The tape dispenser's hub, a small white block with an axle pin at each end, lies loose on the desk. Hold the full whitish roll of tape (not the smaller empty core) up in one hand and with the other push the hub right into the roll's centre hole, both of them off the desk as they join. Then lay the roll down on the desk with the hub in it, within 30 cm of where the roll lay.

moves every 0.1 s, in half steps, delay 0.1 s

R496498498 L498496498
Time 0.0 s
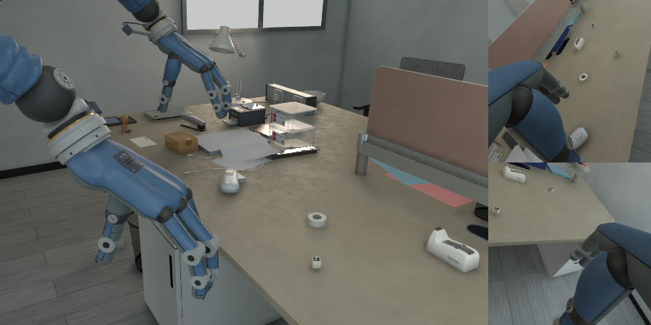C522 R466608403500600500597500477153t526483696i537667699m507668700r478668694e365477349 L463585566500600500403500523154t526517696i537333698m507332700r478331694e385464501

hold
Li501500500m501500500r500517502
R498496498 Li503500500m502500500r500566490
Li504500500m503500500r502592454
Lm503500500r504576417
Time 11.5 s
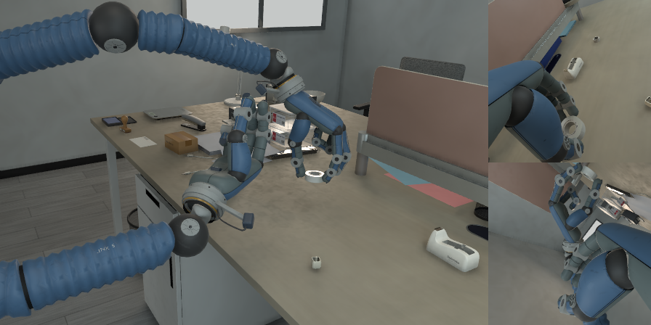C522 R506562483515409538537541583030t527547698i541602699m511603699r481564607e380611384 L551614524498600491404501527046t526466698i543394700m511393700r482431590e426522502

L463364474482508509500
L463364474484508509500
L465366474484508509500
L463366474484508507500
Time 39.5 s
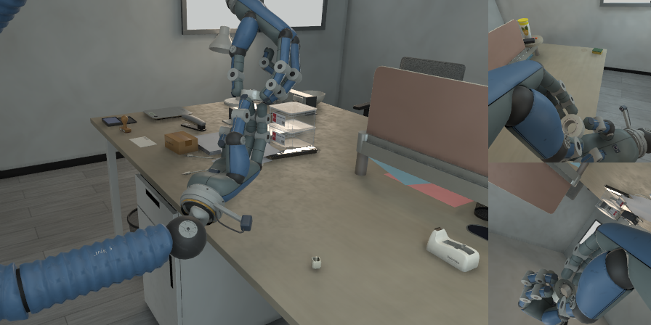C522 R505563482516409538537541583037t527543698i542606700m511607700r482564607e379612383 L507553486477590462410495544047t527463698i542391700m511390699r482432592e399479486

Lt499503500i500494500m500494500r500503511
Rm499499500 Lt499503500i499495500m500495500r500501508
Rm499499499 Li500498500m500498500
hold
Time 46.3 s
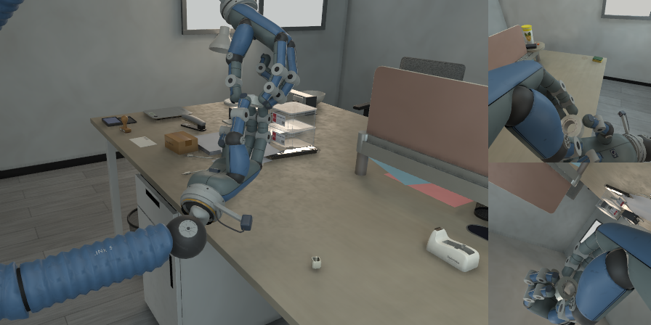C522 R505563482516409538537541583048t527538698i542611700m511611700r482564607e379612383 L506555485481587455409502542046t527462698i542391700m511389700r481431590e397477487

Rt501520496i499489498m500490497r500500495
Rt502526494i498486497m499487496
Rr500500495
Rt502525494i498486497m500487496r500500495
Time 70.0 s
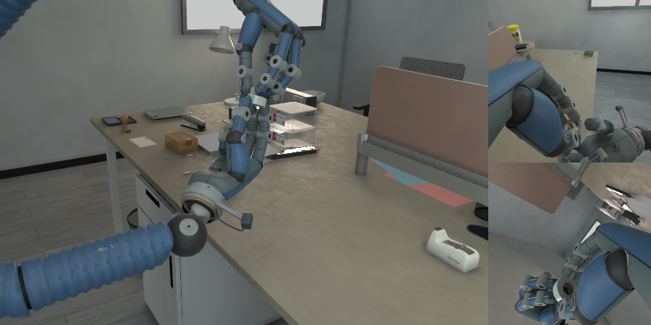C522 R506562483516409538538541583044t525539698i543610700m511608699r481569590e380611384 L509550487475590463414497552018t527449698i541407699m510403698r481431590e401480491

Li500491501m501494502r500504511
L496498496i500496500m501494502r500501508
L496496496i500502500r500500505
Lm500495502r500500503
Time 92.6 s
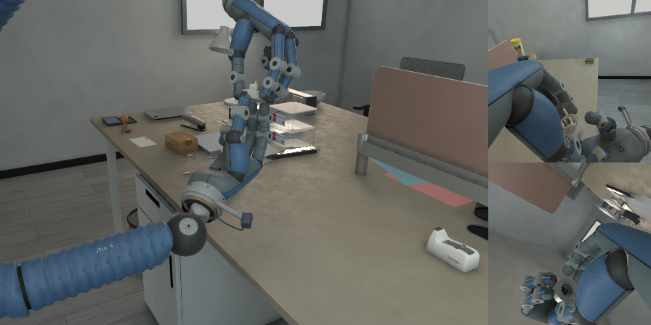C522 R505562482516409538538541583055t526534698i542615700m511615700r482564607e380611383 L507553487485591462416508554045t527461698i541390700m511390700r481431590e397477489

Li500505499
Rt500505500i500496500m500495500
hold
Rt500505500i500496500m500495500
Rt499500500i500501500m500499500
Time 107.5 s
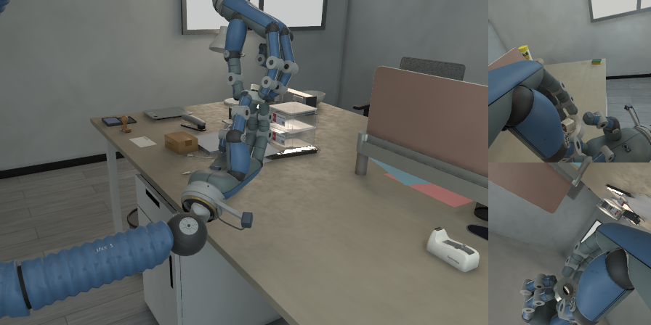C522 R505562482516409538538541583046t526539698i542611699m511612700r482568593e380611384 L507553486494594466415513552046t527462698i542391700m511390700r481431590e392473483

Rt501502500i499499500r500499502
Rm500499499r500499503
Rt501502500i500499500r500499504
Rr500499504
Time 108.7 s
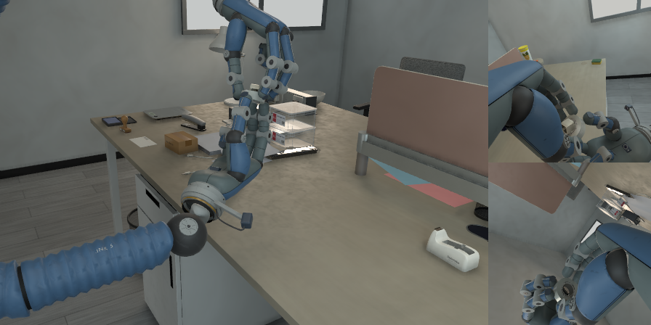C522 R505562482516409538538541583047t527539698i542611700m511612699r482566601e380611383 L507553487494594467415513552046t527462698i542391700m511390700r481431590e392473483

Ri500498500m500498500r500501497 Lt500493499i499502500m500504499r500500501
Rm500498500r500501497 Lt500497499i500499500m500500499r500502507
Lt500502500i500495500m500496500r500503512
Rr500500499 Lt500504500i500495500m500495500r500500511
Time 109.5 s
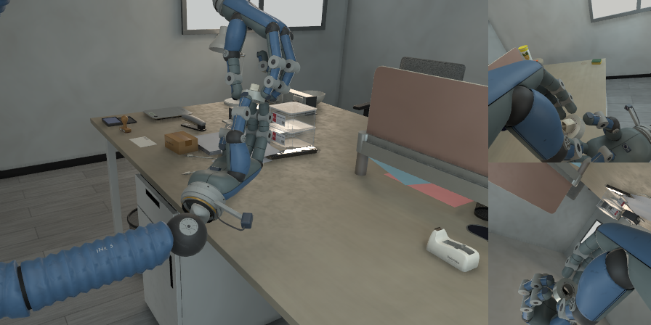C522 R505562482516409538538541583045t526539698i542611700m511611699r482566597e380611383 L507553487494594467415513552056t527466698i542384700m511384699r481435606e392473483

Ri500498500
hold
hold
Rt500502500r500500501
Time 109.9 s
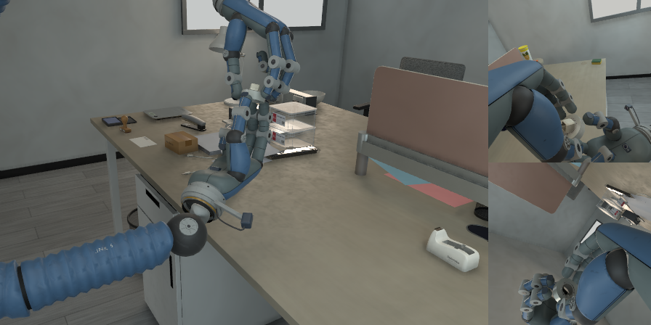C522 R505562482516409538538541583045t526540698i542610700m511611699r482566597e380611383 L507553487494594467415513552056t527466698i542384700m511384700r481436606e392473483

Rt500501500m500499500r500499502
Rr500499503
Ri500499500r500499503
Rt500501500r500500503
Rm500500499r500500503
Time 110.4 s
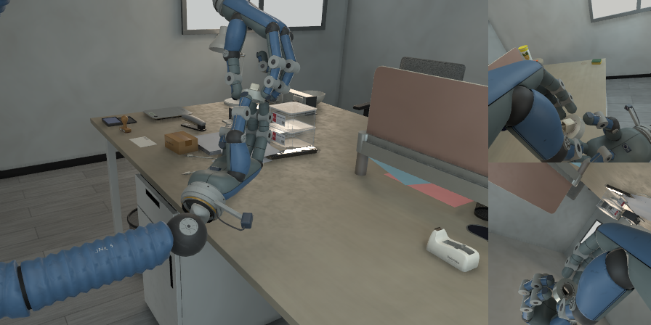C522 R505562482516409538538541583045t526539698i542610700m511611700r482565600e380611383 L507553487494594467415513552056t527466698i542384700m511384700r481436606e392473483

Rm500500499r500500503
Rm500501500 L498494498
Rm500500501 L498488500
Rt500501500r500500501 L500480504
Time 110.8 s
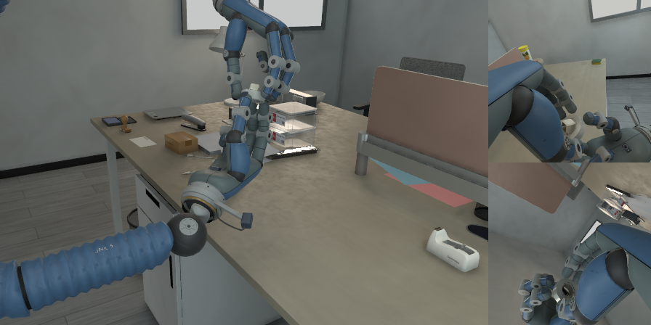C522 R505562482516409538538541583046t526539698i542610700m511611699r482565604e380611383 L507552487494594466415513552056t527466698i542384700m511384700r481436606e392473483

L500472510496500500500
L503468514490498502500
L503470516480498507500
L503474516472496509500t500499500
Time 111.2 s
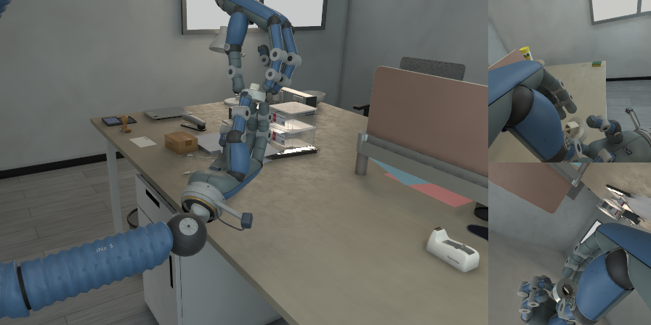C522 R505562482516409538538541583046t526539698i542610700m511611700r482565604e380611383 L507548488494593464415514551056t527466698i542384700m511384700r481436606e392472486

L505482516463494512500t500496500i500502500m500502500r500500498
Rr500499501 L503488516457492514500i500503500m500503500r500500501
L501492514455492516500t500498500i500501500m500501500r500499500
L499496512455492516500t500497500i500502500m500502500r500499497
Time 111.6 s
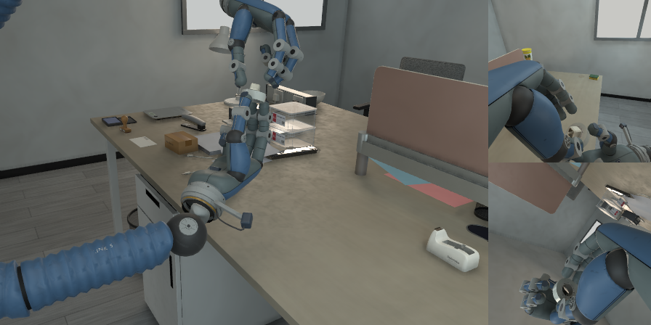C522 R505562482516409538538541583046t526539698i542610700m511611700r482565605e380611383 L508546490488583445412517545051t527463698i542386700m511386699r481436606e396473497

L498498508453492514500t500501500i500501500m500501500r500500501
L498504508453492514500t500498500i500502500m500502500r500501500
L498506508453492516500t499497500i500503500m500503500r500501502
L496510508455492516500t500496500i500505500m500505500r500500501
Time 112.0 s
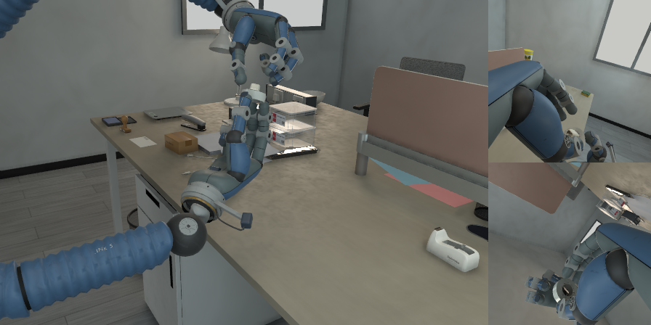C522 R505562482516409538538541583046t526539698i542610700m511611700r482564605e380612383 L508545491484564425409520536048t527462698i542388700m511388699r481436606e400476509

L496510506457492516500t500496500i500505500m500505500
L496510502461492514500t500496500i500505500m500505500
L496508500469494512500t500496500i500505500m500505500
L496506498476496509500t500496500
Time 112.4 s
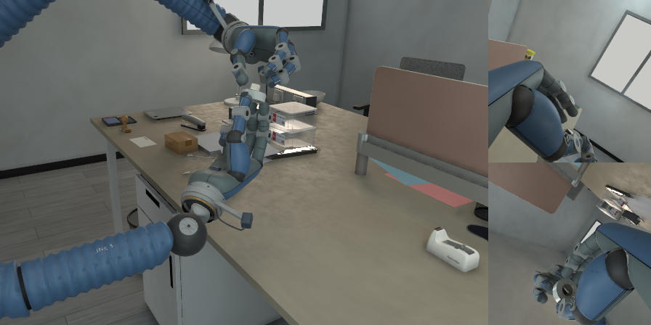C522 R505562482516409538538541583046t526539698i542610700m511611700r482564605e380612383 L508546491483542411406520527036t527456698i542394700m511394699r481435607e404481519

L496502498i500501500m500501500r500500498
Li500501500m500501500r501500500
Lt500498500i500502500m500502500r500500499
Lt499500500i500501500m500501500r500500501
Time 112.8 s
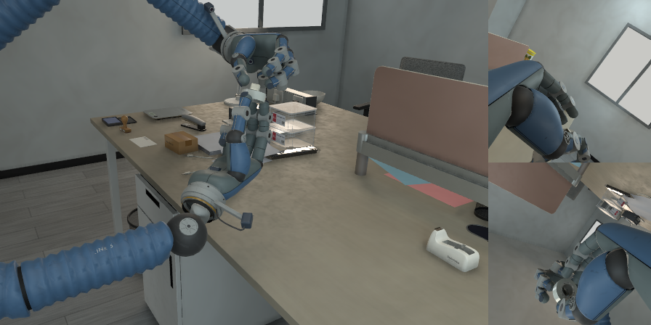C522 R505562482516409538538541583046t526539698i542610700m511611700r482564605e380612383 L508546491483534407405519524030t527453698i542397700m511398699r482435606e405483522

hold
Li500499500m500499500
L496498498t500498500i500501500m500501500r500500499
L494502496t500496499m500502499r500499496
L494504494t500499500i500501500m500501500r500500501
L494506492t500497500i500502500m500501500r500500499
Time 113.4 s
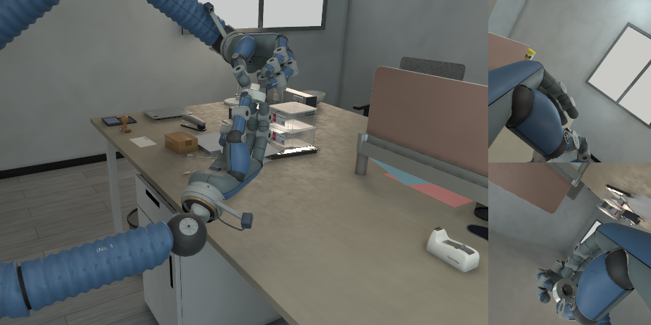C522 R505562482516409538538541583046t526539698i542610700m511611700r482564605e380611383 L508547491483534408405519524026t526451698i542399700m511399699r482435604e405483522

L494504494t500500501i500501500m500499500r500500502
L494502496t500497500i500502500m500501500r500500498
Lt500499500i500501500r500500501
Lt500500499r500500501
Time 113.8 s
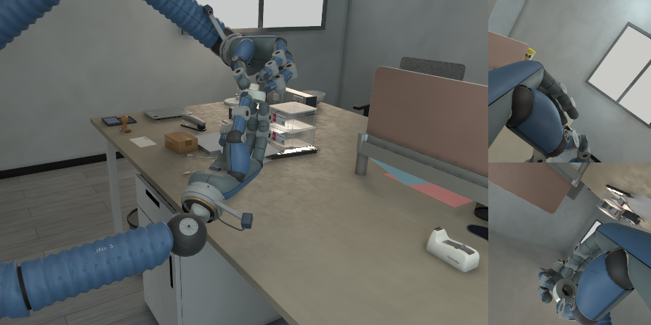C522 R505562482516409538538541583046t526539698i542610700m511611700r482564605e380611383 L508548490483534408405519524023t527449698i542400700m511399699r482435605e405483522

Lt500501500m500501500
hold
hold
L496496498500500496500
L494494498500502492500t500496500i500504500m500504500
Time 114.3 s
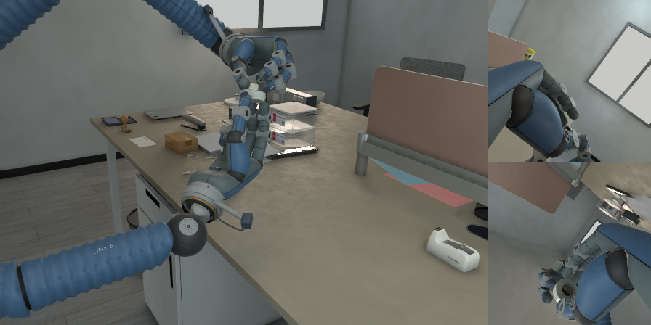C522 R505562482516409538538541583046t526539698i542610700m511611700r482564605e380611383 L508548490483534408405519524023t527450698i542401700m511400699r482435606e405483522

Lt500495500i500505500
Li500505500m500504500
Lt499496500i500505500m500504500
L496496496t499496500i500505500m500505500
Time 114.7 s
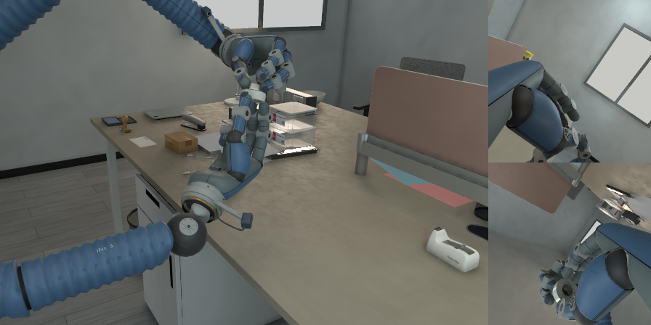C522 R505562482516409538538541583046t526539698i542610700m511611700r482564605e380611383 L507548490483535408406522525014t527445698i542406700m511404699r482435606e405483523

Lt499501500i500505500m500499500
Li500505500
Li500506500
Lt500497499i500501499m500502499
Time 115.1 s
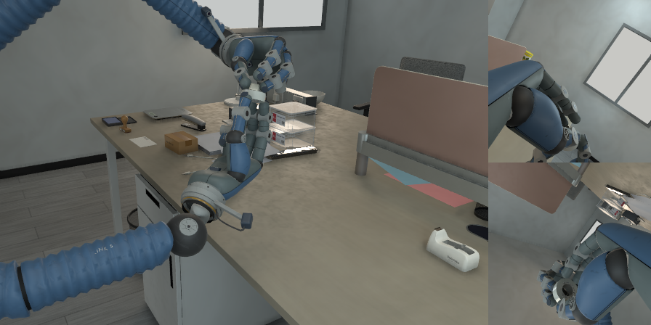C522 R505562482516409538538541583046t526539698i542610700m511611700r482564605e380612383 L507548490483535408406522525011t527445698i542412700m511404700r482435606e405483523

Lt500495499r500500497
Lr500500495
Lr500500495
Lm500503499r500499496
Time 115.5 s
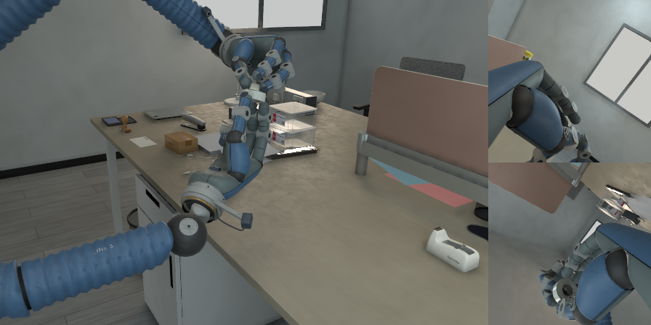C522 R505562482516409538538541583046t526539698i542610700m511611700r482564605e380612383 L507548490483535408406522525009t527443698i542413699m511405699r482435602e405483523

Lr500499497
hold
hold
L496494500
L496492500
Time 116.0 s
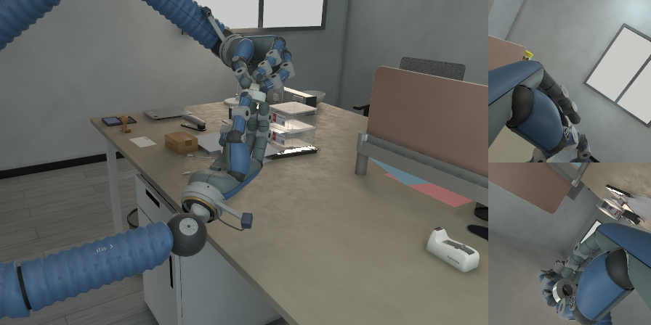C522 R505562482516409538538541583046t526539698i542610700m511611700r482564605e380612383 L507548490483535408406522525009t527443698i542413699m511405699r482434599e405483523

L496490502502500498500
L496488500506502498500
L498486500512504495500
L498484496518508493500
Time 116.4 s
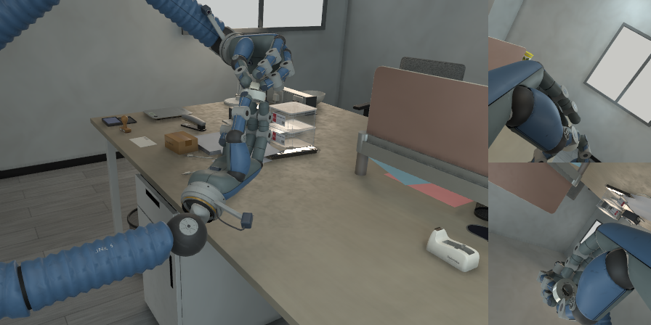C522 R505562482516409538538541583046t526539698i542610700m511611700r482564605e380611383 L507547491483536408406522526009t527443698i542413699m511405699r482434599e405483523

L498484492523510489500
L498484490529512487500
L495484486531512486500
L495484486533514484500
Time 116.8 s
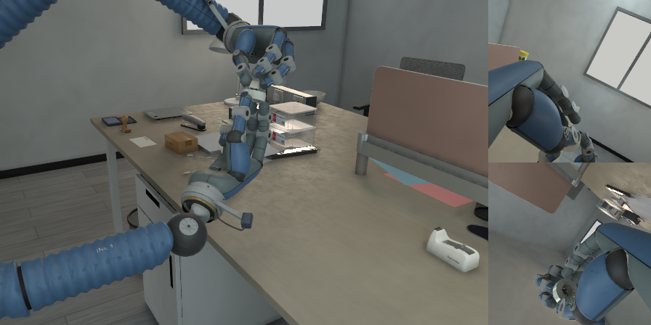C522 R505562482516409538538541583046t526539698i542610700m511611700r482564605e380612383 L507546491481550415409523535009t527443698i542413699m511405699r482434599e405482519

L495484484533514484500
L495486484533514484500
L493488484533514486500
L493488482533512486500
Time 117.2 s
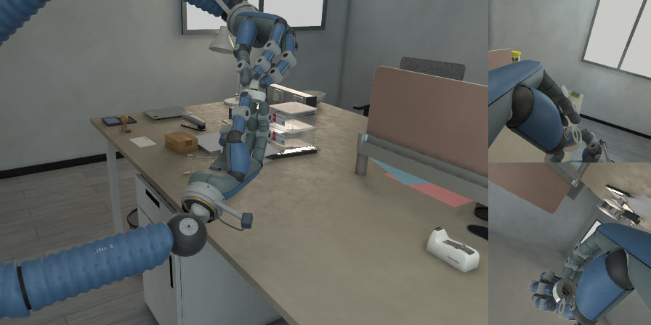C522 R505562482516409538538541583046t526539698i542610700m511611700r482564605e380611383 L507545489479567428414523546009t527443698i542413699m511405699r482434599e403480513

L493490484531512486500
L493490484529512487500
L493492486525510489500r500500499
L496494490522508491500r500500498
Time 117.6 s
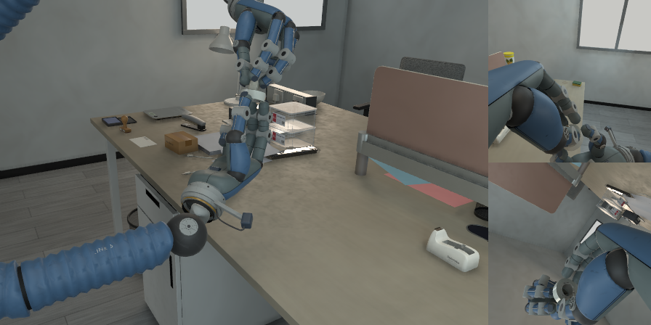C522 R505562482516409538538541583046t526539698i542610700m511611700r482564605e380611383 L506545488480580443420520556009t527443698i542413699m511405699r482434599e402478505

L496494492514506493500
L496496494508504496500
L496496496504502498500
hold
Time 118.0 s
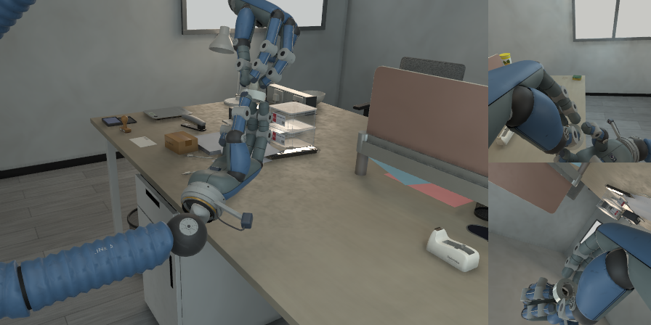C522 R505562482516409538538541583046t526539698i542610700m511611700r482564605e380611383 L506545487482585451422518560009t527443698i542413699m511405699r482434597e401477501

L496496498
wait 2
L494498498498504496500
L492498500496508494500
L492500500496508492500
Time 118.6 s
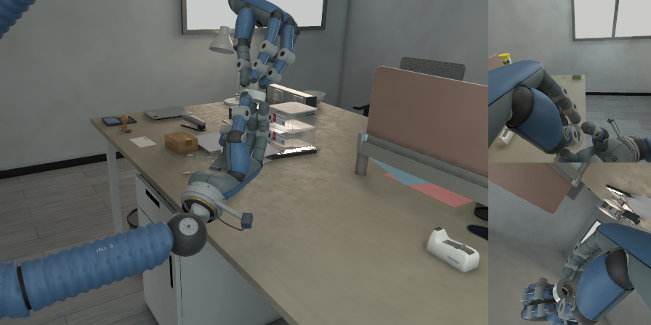C522 R505562482516409538538541583046t526539698i542610700m511611700r482564605e380611383 L506545487482585451423518561009t527443698i542413699m511405699r482434597e401477501

L494500500496506494500i500501500r500499499
L494502498498504496500t499496499
L496500496
L496500496r500500499
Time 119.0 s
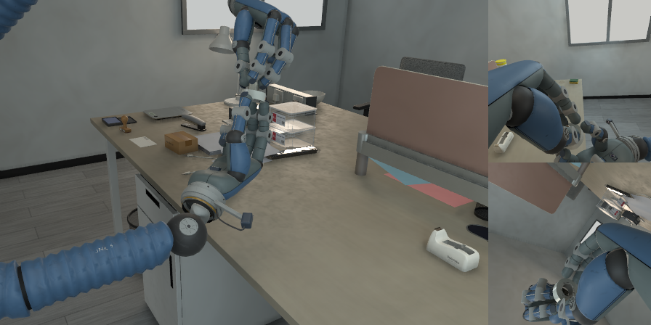C522 R505562482516409538538541583046t526539698i542610700m511611700r482564605e380611383 L506546487483585450426523563008t527443698i542413699m511405699r482433596e401478503

L496500496
hold
hold
hold
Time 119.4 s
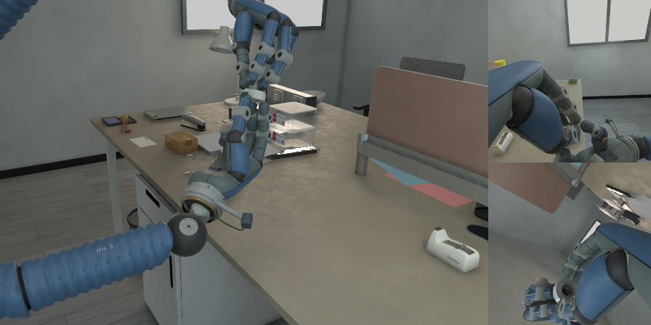C522 R505562482516409538538541583045t526539698i542610700m511611700r482564605e380611383 L506546487483585450426523564008t527443698i542413699m511405699r482433595e401478503

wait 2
Lt500497499
Lt500499500m500501500
Lt500501500m500499500
Lt500502500i500498500m500498500
Lt500503500i500496500m500497500
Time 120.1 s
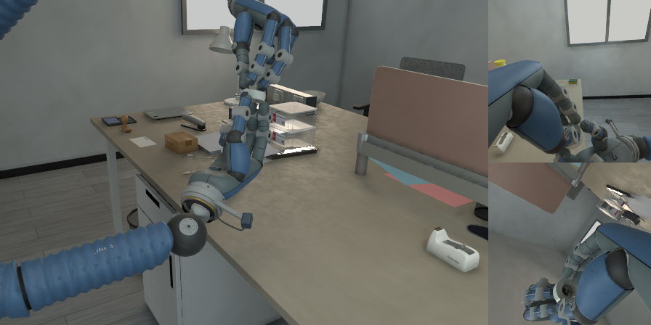C522 R505562482516409538538541583045t526539698i542610700m511611700r482564605e380611383 L506546487483585450426523564009t527444698i542413699m511404700r482433595e401478503

Lt500504500i500495500m500496500
Lt500505500i500490501m500495500r500501504
Li500491501m500499500r500502508
Lr500501508
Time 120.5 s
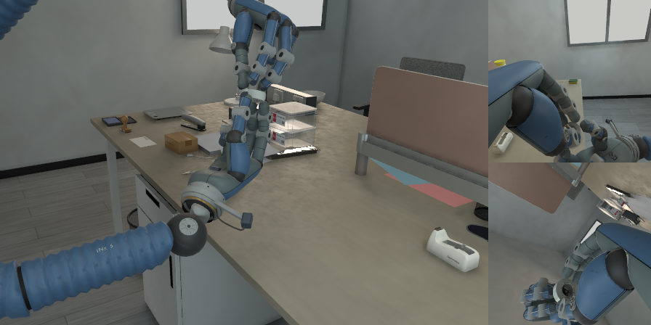C522 R505562482516409538538541583045t526539698i542610700m511611700r482564605e380611383 L506547487483585450426523564019t527448698i542407699m511399700r482434596e401478503

Lt500501500r500501506
Li500499500
Lr500500502
L496494498
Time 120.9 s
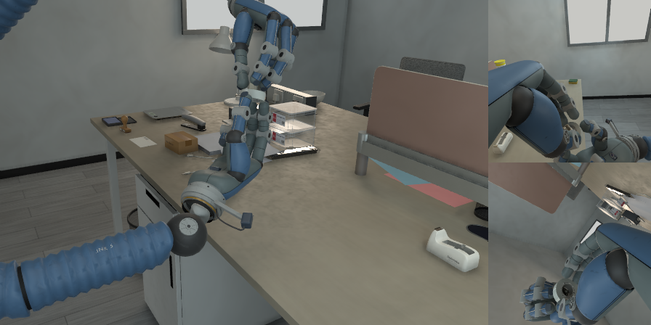C522 R505562482516409538538541583045t526539698i542610700m511611700r482564605e380611383 L506547487483585450426523564024t527450698i542401700m511400700r482435606e401478503

Lr500500501
L496492500
L498492500504494502500
L498494502508486506500
L500494500514474509500
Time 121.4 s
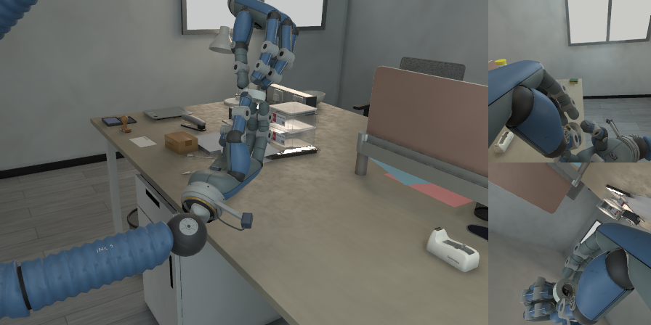C522 R505562482516409538538541583045t526539698i542610700m511611700r482564605e380611383 L506546488483585450425522563024t527450698i542401700m511400700r482435606e401478503

L500494500519468513500t500498500i500502500m500502500
L500494502521462513500m500502499r500500499
L500496502523462515500t500499500m500502500r500500501
L502498502521466513500
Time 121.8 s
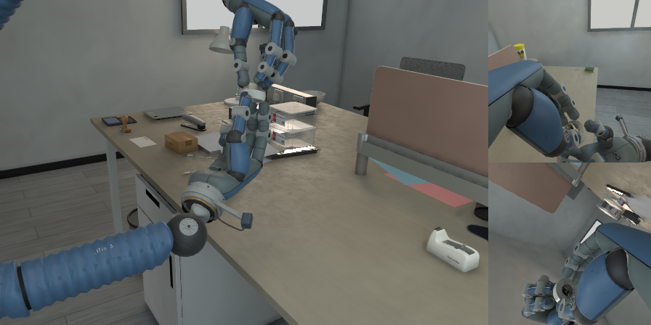C522 R505562482516409538538541583045t526539698i542610700m511611700r482564605e380611383 L507546488485588455413510549021t527448698i542402700m511402699r482435606e397475494

L502496502517474511500r500500501
L500496500510484506500
L498496500506492502500
hold
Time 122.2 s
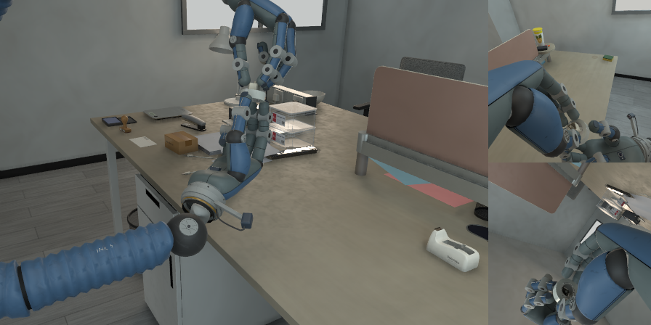C522 R505562482516409538538541583045t526539698i542610700m511611700r482564605e380611384 L507546489486591461407501536020t527449698i542402700m511402700r482435607e393474484

L496496498
hold
hold
Lt500496500i500505500m500505500
hold
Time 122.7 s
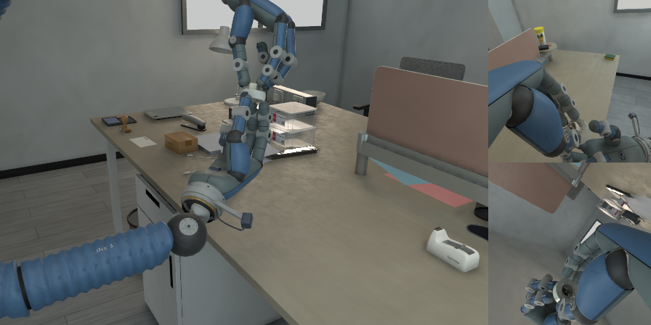C522 R505562482516409538538541583045t526539698i542610700m511611700r482564605e380611383 L507547489486591461407501535020t527449698i542403700m511402700r482435607e393474483

Lt499496500i500506500m500505500
Lt499496500i500506500m500505500
Lt500496500i500506500m500505500
Lt500499499i500501499m500501499
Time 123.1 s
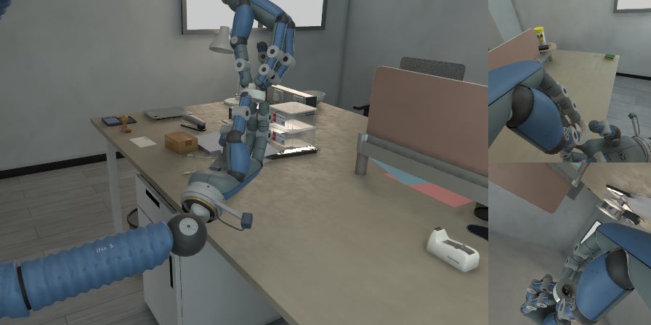C522 R505562482516409538538541583045t526539698i542610700m511611700r482564605e380611383 L507546489486591461407501536010t526445698i542410700m511409700r482435607e393474483

Lt501496498i499501498m500501498r500500497
Lt501494498i499501499r500500495
Lr500500495
Lt500495499r500500495
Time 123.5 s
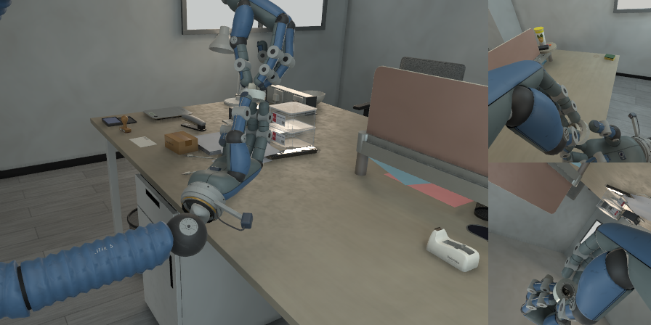C522 R505562482516409538538541583045t526539698i542610700m511611700r482564605e380611383 L507547489486591461407501536009t527444697i542410700m511409699r482435603e393474483

Lt500496499i499503499m499503499r500500495
Lr500499495
Lr500499496
Lt500497500m500502500r500499496
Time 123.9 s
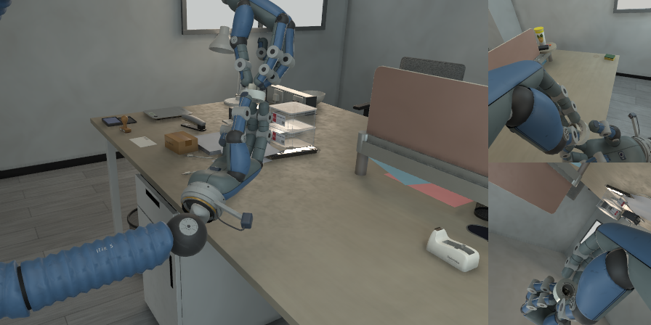C522 R505562482516409538538541583045t526539698i542610700m511611700r482564605e380611383 L507546489486591461407501536007t527443697i541410699m511410699r482435597e393474483

Lr500498497
Rt500504499i500498499m500498499r500501498 L498498496500500502500t500497499
Rt500506499m500497499r500500496 L498500496498502504500t500496499i500503500m500503499r500499500
Rt500506499i499497499m500496499r500500495 L500502496498502506500
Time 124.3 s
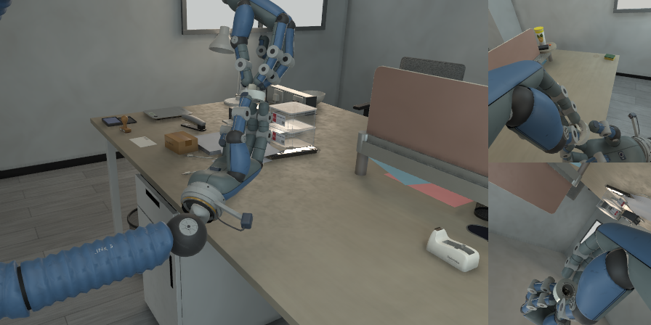C522 R505562482516409538538541583044t526540698i542609700m511611700r482565604e380611383 L507546489486591461407501536006t527442698i541411699m511410700r482433593e393474483

Rr500500495 L500504496496502508500r500500501
Rr500501496 L500504496496502508500t499495499m500503499
Rt501506499i500498500r500501497 L500504496496504508500r500500501
Rr500502497
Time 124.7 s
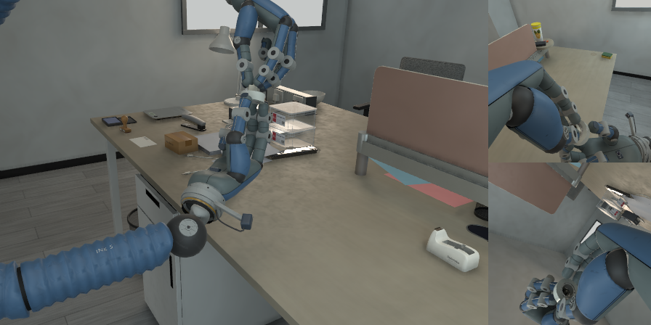C522 R505563482516409538538541583043t526540698i541608699m511610699r482565598e380612383 L508547489481590460407497537005t527442698i541412700m511410700r482433594e395476485

L498502496
hold
hold
hold
hold
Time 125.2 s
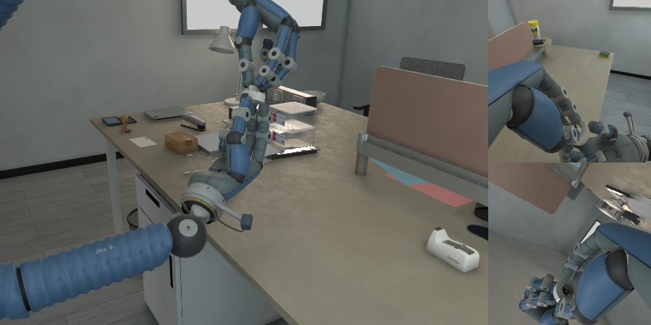C522 R505563482516409538538541583043t526540698i542608700m511610699r482567595e380612383 L508547489479589460408496538004t527442698i541413700m511410700r482433595e397477487

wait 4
Rr500499501 L496504494m500503499r500501502
Rr500499502 L496508494500500502500r500501503
Rr500499503 L494510492498500502500r500501503
L494512492r500501502
L494512492r500501502
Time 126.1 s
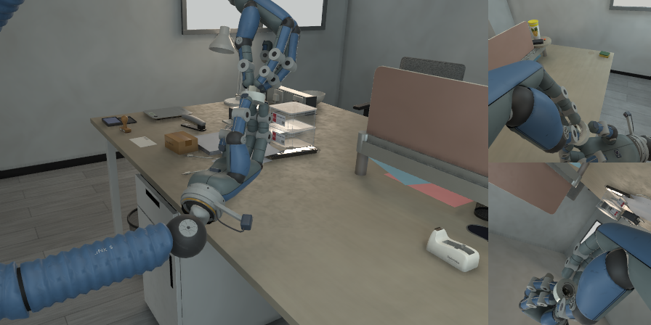C522 R505563482516409538538541583043t526540698i542608700m511610699r482566597e380612383 L508547489479589460408495538004t527442698i541413700m511411699r482434597e397477487

L494514492498500502500
hold
hold
hold
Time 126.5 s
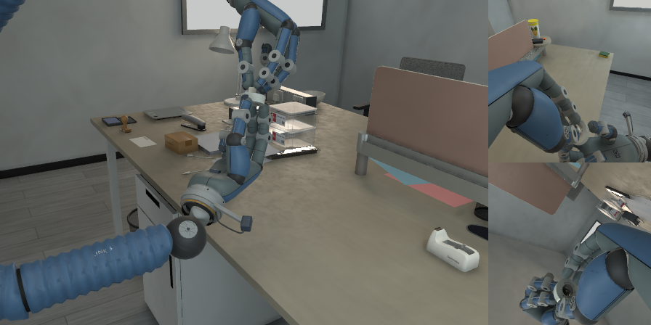C522 R506563482516409538538541583043t526540698i542608700m511610699r482566598e379612383 L508548489478588459408495538004t527442698i541413700m511411700r482435599e398478487

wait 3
Rm500498500r500500501
L496508492r500500501
Rr500500502
hold
L496508492
